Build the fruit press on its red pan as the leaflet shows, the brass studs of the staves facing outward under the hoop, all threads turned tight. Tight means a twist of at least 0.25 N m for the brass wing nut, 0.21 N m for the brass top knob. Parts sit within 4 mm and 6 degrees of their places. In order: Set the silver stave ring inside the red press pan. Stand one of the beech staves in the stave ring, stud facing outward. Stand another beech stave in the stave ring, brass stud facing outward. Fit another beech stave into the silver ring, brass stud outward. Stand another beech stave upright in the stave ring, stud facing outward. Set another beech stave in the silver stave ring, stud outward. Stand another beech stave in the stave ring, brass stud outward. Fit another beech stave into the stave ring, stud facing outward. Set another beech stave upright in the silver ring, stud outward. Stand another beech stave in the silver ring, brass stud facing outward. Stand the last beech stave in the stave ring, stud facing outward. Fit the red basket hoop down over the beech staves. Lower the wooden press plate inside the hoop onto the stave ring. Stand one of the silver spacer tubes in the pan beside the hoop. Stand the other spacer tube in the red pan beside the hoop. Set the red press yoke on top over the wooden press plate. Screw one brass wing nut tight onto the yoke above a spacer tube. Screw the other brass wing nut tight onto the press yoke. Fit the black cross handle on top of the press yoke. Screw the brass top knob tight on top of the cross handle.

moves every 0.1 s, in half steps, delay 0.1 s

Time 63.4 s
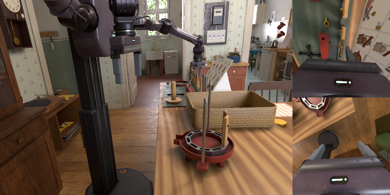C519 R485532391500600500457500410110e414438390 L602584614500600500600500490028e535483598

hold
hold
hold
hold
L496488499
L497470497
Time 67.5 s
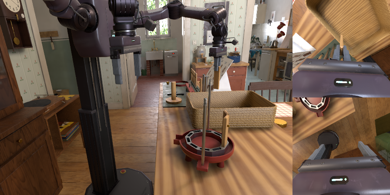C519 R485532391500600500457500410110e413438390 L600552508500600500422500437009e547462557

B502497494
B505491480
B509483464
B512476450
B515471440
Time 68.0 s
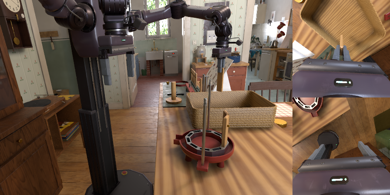C519 R476531383500600499450499413110e407438387 L600552491500600499418499443009e550462546

B516468434
B516467433
B515469436
B513473443
B511478453
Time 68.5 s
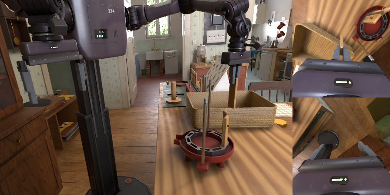C519 R441533355500600500430500428110e376438378 L588552428500600501406500466009e554462497

B508485467
B504493483
hold
hold
hold
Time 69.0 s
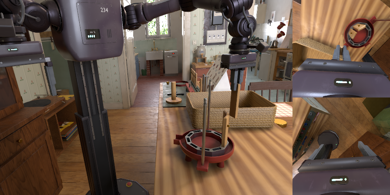C519 R428532349500600500425500434110e362438377 L581552410500600500404500474009e552462477

hold
hold
hold
hold
hold
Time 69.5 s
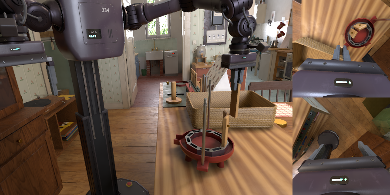C519 R428532349500600500425500434110e362438377 L581552410500600500404500474009e552462477

hold
L497498508
L483496511500502500500
L465492515500506500500
L435486517500526500500
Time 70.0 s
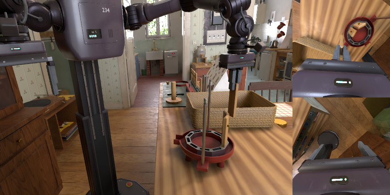C519 R428532350500600500425500434110e362438377 L578552411500600500403500475009e552462478

L411484513500548500500
L407488493500568500500
L416498468500584500500
L438512446501590503500
L465526432502590501500
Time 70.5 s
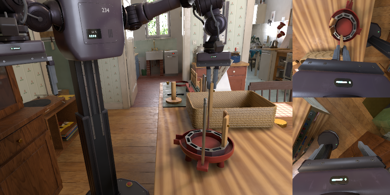C519 R428532350500600500425500434110e362438377 L556550408500600500406500534009e552457481

L487540423500590500500
L503550425499588502500
L515550435497580501500
L520544450498568499500
L514536471498546499500
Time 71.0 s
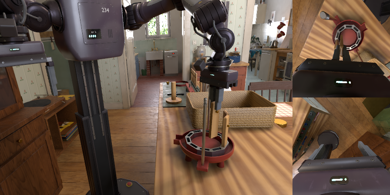C519 R428532349500600500425500434110e362438377 L555562388500600501460499592009e541462458

L506528489498522499500
L504516501498508499500
hold
hold
hold
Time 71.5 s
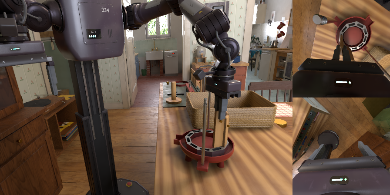C519 R428532350500600500425500434110e362438377 L557568385500600500476500597009e536467452

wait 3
L498498506
hold
hold
L497504501
L496508501
L497510501
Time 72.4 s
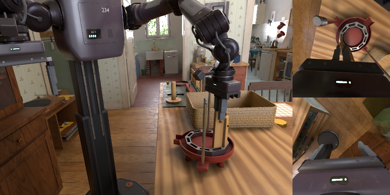C519 R428532350500600500425500434110e362438377 L556569384500600500475500597009e536467452

L501508503
L501510504
L498510506
hold
hold
